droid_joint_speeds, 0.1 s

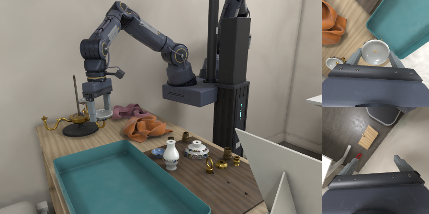R joints 49 -35 -24 119 -20 74 -9, 41 -439 346, 0 0 -100, 87 50 0, 110. L joints 74 39 -53 72 43 67 -100, -53 714 172, 0 0 -100, -45 89 0, 80. Torso joints 573. Base. Camera -760 1095 430, 69 -66 -29, -70 -72 -2

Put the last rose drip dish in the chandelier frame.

[0.00, 0.00, -0.01, 0.00, 0.00, 0.00, -0.01, 0.00, 0.01, 0.00, 0.00, 0.00, 0.00, 0.00, -0.01, 0.36, 0.000, 0.029, 0.000, -0.08]
